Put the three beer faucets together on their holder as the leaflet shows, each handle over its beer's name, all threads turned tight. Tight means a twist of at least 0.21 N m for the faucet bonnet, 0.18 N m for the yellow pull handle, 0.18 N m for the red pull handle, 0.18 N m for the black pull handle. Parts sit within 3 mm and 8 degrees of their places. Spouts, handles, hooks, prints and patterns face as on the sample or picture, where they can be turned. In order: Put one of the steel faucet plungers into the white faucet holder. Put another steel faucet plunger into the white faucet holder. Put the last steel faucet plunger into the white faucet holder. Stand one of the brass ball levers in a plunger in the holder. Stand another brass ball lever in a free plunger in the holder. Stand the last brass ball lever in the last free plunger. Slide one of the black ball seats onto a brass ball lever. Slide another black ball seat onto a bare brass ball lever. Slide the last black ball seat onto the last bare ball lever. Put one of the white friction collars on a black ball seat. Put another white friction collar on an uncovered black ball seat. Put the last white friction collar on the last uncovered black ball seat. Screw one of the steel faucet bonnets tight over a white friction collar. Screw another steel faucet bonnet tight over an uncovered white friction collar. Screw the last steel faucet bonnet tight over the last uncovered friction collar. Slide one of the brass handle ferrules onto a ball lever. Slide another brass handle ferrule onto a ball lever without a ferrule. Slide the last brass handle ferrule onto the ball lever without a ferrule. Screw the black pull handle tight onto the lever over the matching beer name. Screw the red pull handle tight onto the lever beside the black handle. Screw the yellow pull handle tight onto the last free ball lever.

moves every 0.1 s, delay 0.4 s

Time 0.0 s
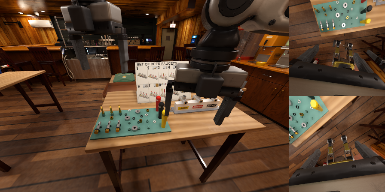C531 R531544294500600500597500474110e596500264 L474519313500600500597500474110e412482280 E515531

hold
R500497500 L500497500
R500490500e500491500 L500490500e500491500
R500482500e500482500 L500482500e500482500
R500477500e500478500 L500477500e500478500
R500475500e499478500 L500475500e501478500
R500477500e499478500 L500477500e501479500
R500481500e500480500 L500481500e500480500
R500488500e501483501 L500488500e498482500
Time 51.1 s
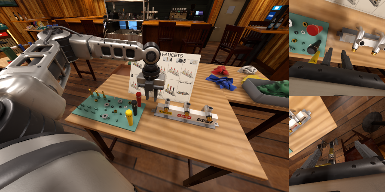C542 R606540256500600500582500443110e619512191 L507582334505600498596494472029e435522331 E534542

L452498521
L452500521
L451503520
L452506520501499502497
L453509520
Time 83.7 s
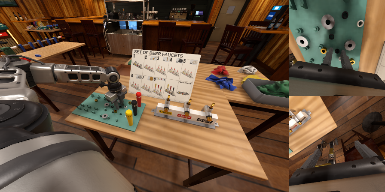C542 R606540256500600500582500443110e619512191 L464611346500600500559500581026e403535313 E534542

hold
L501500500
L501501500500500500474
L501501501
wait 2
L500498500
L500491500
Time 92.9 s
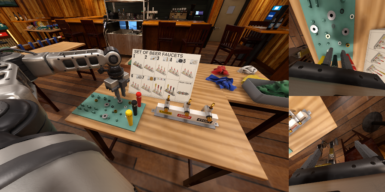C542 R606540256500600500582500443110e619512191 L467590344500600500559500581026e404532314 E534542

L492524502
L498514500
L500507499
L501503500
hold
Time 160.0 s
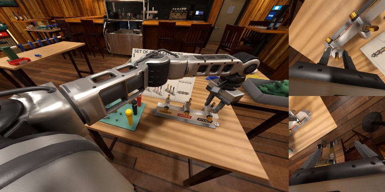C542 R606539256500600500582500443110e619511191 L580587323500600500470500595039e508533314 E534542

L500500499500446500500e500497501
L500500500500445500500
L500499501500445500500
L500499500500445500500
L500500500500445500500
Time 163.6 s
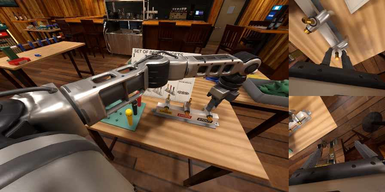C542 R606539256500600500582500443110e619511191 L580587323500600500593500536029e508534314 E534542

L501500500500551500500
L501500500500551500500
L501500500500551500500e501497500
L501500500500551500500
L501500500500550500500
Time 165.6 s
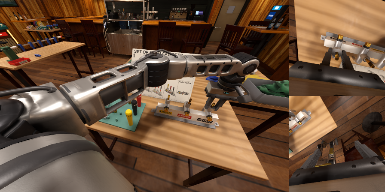C542 R606539256500600500582500443110e619512191 L580588323500600500406500533029e508533315 E534542

L500500500500519500500
hold
hold
hold
L500500500500500500510
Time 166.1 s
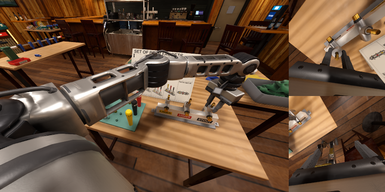C542 R606539256500600500582500443110e619511191 L580587323500600500467500594029e508533314 E534542

L500500500500500500509
hold
hold
L500500500500488500500
L500500500500468500500
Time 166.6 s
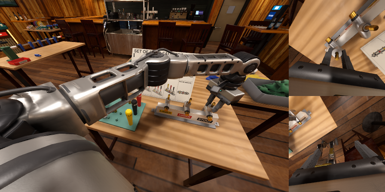C542 R606539256500600500582500443110e619511191 L580587323500600500471500596039e508532314 E534542

L500500500500454500500
L499500500500450500500
L499500500500449500500e501498501
L500500500500449501500
L501500500500449500500
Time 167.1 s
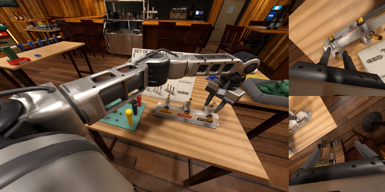C542 R606539256500600500582500443110e619511191 L580587323500600500443500582038e508533314 E534542

L500501499500449500500
L499500501500449500500e501498501
L500500500500449500500
L500499500500449500500
L500500499500450500500
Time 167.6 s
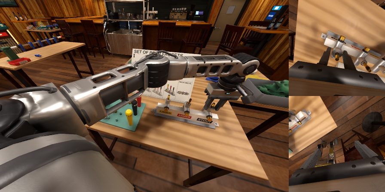C542 R606539256500600500582500443110e619512191 L580588323500600500400500499038e508534314 E534542

L500500501500450500500
L500500500500449500500e501498500
L500500500500449500500
L500500500500449500500
L500500500500449500500
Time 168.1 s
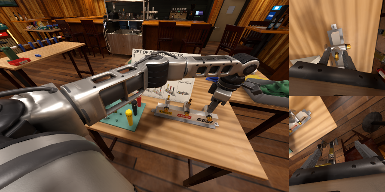C542 R606539256500600500582500443110e619512191 L580588323500600500443500418038e508534315 E534542

L500500500500450500500
L500500500500450500500e499498500
L500500500500449500500
L500499500500449500500
L500500500500449500500
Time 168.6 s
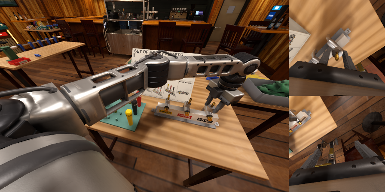C542 R606539256500600500582500443110e619511191 L580587323500600501535500406038e508534314 E534542

L500501500500449499500
L500500500500449499500e498499502
L500500500500449500500
L500500500500450500500
L500500500500461500500
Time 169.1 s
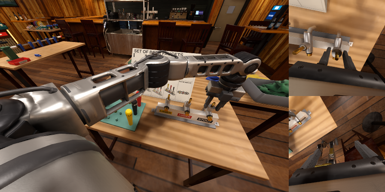C542 R606538256500600500582500443110e619511191 L580587323500600500597500476038e508534314 E534542

L500500500500481500500
hold
hold
L500500500500500500462
hold
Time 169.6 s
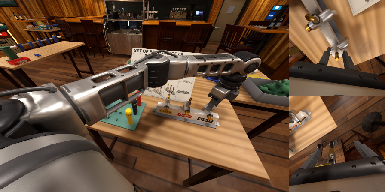C542 R606538256500600500582500443110e619511191 L580586323500600500583500555038e508534314 E534542

hold
hold
L500500500500512500500
L500500500500532500500e498496501
L500500500500546500500
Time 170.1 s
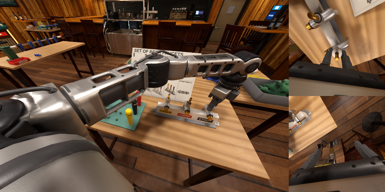C542 R606538256500600500582500443110e619511191 L580586323500600500583500556029e508534314 E534542

L500500500500550500500
L500500500500551500500
L500500500500551500500
L500500500500551500500e501498500
L500500500500551500500
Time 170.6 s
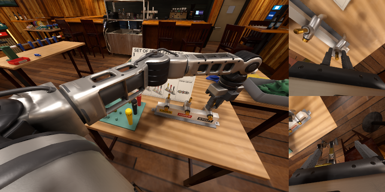C542 R606538256500600500582500443110e619511191 L580586323500600500600500509029e508533314 E534542

L500500500500551500500
L501500500500551500500
L501500500500551500500
L501500500500550500500e500496500
L501500500500550500500
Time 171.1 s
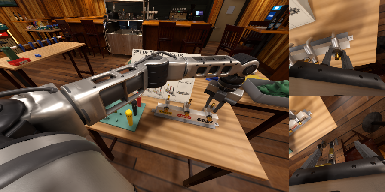C542 R606539256500600500582500443110e619511191 L579588323500600500564500423029e508534315 E534542

L501500500500551500500
L501500500500551500500
L501500500500551500500
L501500500500551500500e502498499
L501500500500551500500
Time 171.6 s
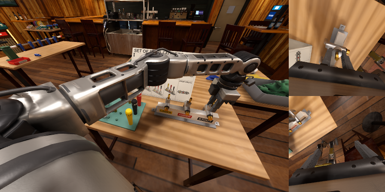C542 R606538256500600500582500443110e619511191 L579587323500600500474500403029e508533315 E534542

L500500499500551500500
L500500499500551500500
L500500499500551500500e501497500
L500500499500551500500
L500500499500551500500
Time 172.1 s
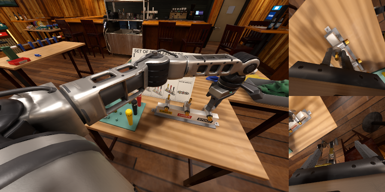C542 R606538256500600500582500443110e619511191 L580587323500600500406500467029e508533314 E534542

L500500499500551500500
L500500499500551500500
L500500500500551500500e500498500
L500500500500539500500
L500500500500519500500
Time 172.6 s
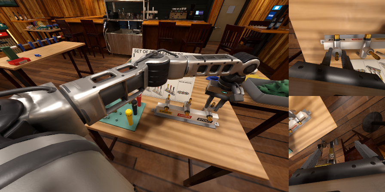C542 R606539256500600500582500443110e619511191 L579587323500600500419500558029e508533314 E534542

hold
hold
L500500500500499500510
hold
L500500500500500500500
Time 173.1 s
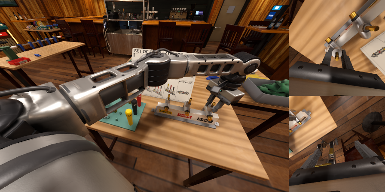C542 R606538256500600500582500443110e619511191 L580587323500600500471500596029e508533314 E534542

hold
L500500500500496500500
L500500500500477500500
L500500500500457500500
L500500500500448500500e500499500
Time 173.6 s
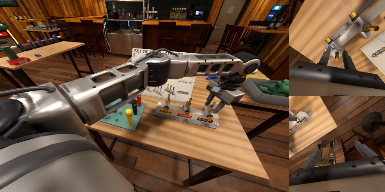C542 R606538256500600500582500443110e619511191 L580587323500600500471500596039e508533314 E534542

L500500500500446500500
L500500500500445500500
L500500500500445500500
L500500500500446500500e499498501
L500500500500446500500
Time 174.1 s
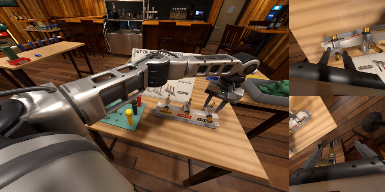C542 R606539256500600500582500443110e619512191 L580588323500600500419500559039e508534314 E534542

L500499500500446500500
L500500500500446500500
L499500500500446500500
L500500500500445500500e501498500
L500500500500445500500
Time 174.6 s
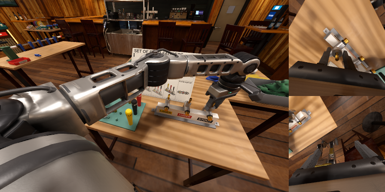C542 R606538256500600500582500443110e619511191 L580587323500600500408500461039e508533314 E534542

L500500500500446500500
L500500500500446500500
L500500500500446500500e500498500
L500500499499446500500
L500500500500446500500
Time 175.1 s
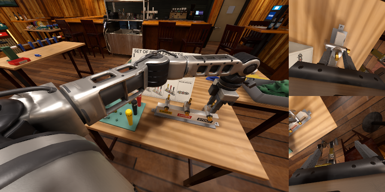C542 R606539256500600500582500443110e619511191 L580587323500600500487500401039e508533315 E534542

L500500500500445500500
L500500500500445500500
L500500500500446500500e499498500
L500500500500446500500
L500500500500446500500
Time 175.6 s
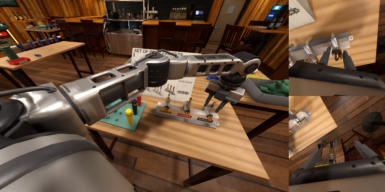C542 R606538256500600500582500443110e619511191 L580587323500600500578500437039e508533314 E534542

L500501500500446500500
L500500500500446500500
L500500500500449500500e499500500
L500500500500468500500
hold
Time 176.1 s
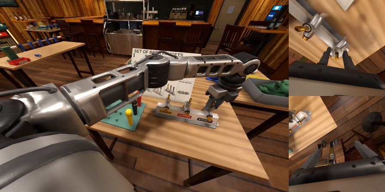C542 R606539256500600500582500443110e619511191 L580587323500600500594500534039e508534314 E534542

hold
L500500500500500500461
hold
hold
hold
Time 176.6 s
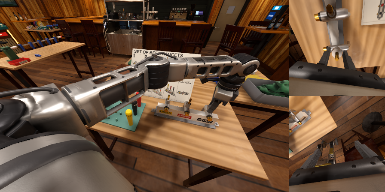C542 R606539256500600500582500443110e619511191 L580588323500600500559500581039e508535314 E534542

L500500500500504500500
L500500500500523500500
L500500500500544500500
L500500500500553500500
L500500500500554500500e499495501
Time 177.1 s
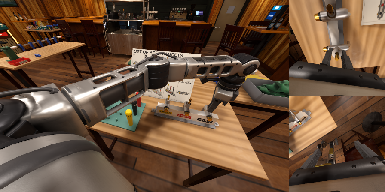C542 R606539256500600500582500443110e619512191 L580588323500600500559500581029e508535314 E534542

L500500500500555500500
L500500500500555500500
L500500500500555500500
L500500500500555500500
L500500500500555500500
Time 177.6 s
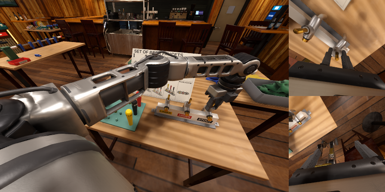C542 R606539256500600500582500443110e619511191 L580587323500600500600500509029e508534314 E534542

L500500500500555500500e499497501
L501500500500555500500
L501500500500555500500
L501500500500555500500
L500500500500555500500e499498501
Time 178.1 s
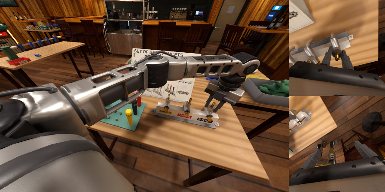C542 R606539256500600500582500443110e619511191 L579587323500600500558500418029e508534314 E534542

L500500500500555500500
L500500500500554500500
L501500500500554500500
L501500500500555501500e503497497
L500500500500555500500
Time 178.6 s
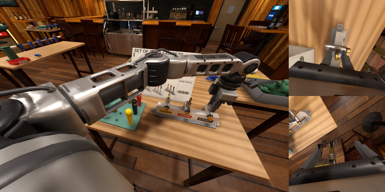C542 R606538256500600500582500443110e619511191 L579587323500600500449500414029e507533315 E534542

L500500500500556500500
L500500500500557500500
L500500499500552500500
L500500499500533500500
hold
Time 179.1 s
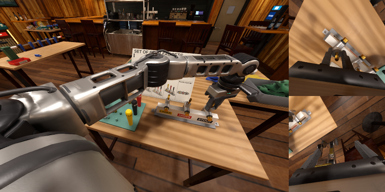C542 R606539256500600500582500443110e619511191 L579588323500600500401500488030e508533315 E534542

L500500500500504500500
hold
hold
L500500500500502500512
hold
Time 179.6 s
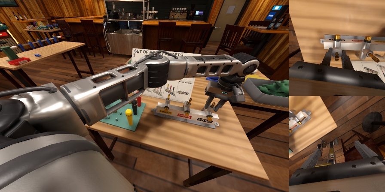C542 R606539256500600500582500443110e619511191 L579588323500600500411500545029e508534314 E534542

hold
hold
L500498500
L500491500
L499481500e500487502
L495468500500498500500e495480504
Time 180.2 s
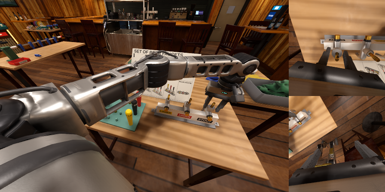C542 R606539256500600500582500443110e619511191 L580588323500600500412500547041e508534314 E534542

L486461501500495500500e488479511
L470469502500490500500e471485523
L455481502500485500500
L447494502500483500500
L446498502499483500500
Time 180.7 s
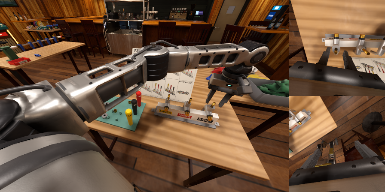C542 R606538256500600500582500443110e619511191 L578576323500600500411500545041e507528315 E534542

L445500501499482501500
L445500502499482501500
L445501502499482501500
L445502502499482501500e447501507
L446502502500482500500
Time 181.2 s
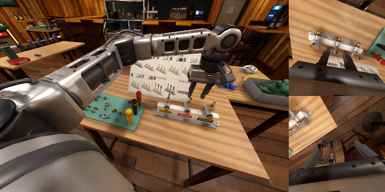C542 R606538256500600500582500443110e619511191 L552569324501600500402501518041e484525330 E534542

L446502502500482500500
L446504501499482501500
L446506502499482501500
L446510502499482501500
L447512502500482501500
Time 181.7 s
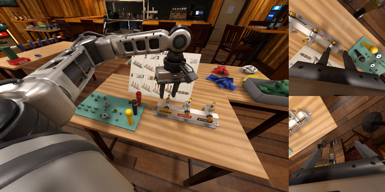C542 R606539256500600500582500443110e619511191 L520570325501600501402501481041e449527335 E534542

L448515502500482500500
L449517502500482500500
L450521502499482501500
L451524502499482501500
L453527501500482500500
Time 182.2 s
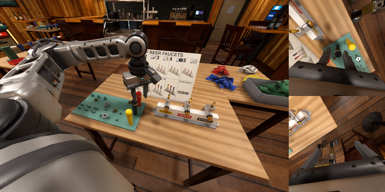C542 R606539256500600500582500443110e619511191 L493574326500600501412501452041e424530328 E534542

L454528501500482500500
L455529502500483501500
L457531502500484501500e478496465
L464534501500486500500e485498473
L473535501500489500500
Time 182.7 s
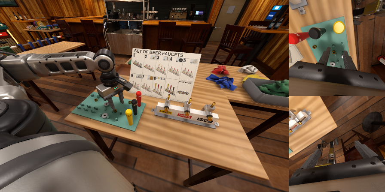C542 R606539256500600500582500443110e619511191 L466588327501600500434500425041e399531308 E534542

L486529501
L495520500
L500511500
L500505500501499500500
L501502500
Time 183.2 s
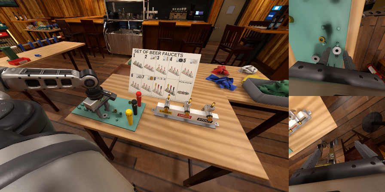C542 R606539256500600500582500443110e619511191 L447606328500600499456500410041e389529292 E534542

L500501500500500500500
hold
hold
hold
L500500500500500500460
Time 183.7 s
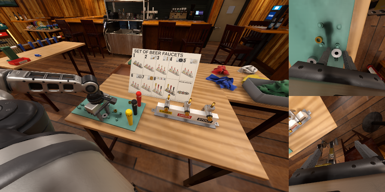C542 R606539256500600500582500443110e619511191 L447610328500600500456500410041e389529293 E534542

hold
hold
hold
L500495500
L500487500
L507477500500497500500
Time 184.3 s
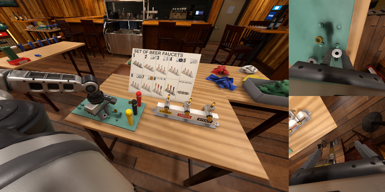C542 R606539256500600500582500443110e619511191 L446610328500600500456500410029e389529293 E534542

L519468500500491500500
L529465501500486500500
L535467501499484500500
L539469501499482500500
L540469501500481500500
